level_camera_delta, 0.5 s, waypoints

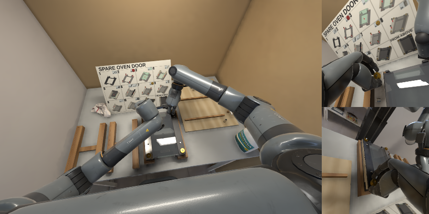R 75 608 403, 0 100 0, -45 0 -89, 23, tips 17 27 124, 25 67 125, 6 67 125, -13 40 67. L -91 607 378, 0 100 1, 47 1 -88, 23, tips 17 -27 124, 25 -66 124, 6 -66 124, -13 -40 66. Base. Camera 658, 0 82 57, 100 0 0

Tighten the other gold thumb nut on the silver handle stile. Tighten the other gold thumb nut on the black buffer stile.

R500500500500500500478t500508500i499494500m500493500r500500500 L500500500500500500489t500495500i500504500m500508500r500500500 B500500500
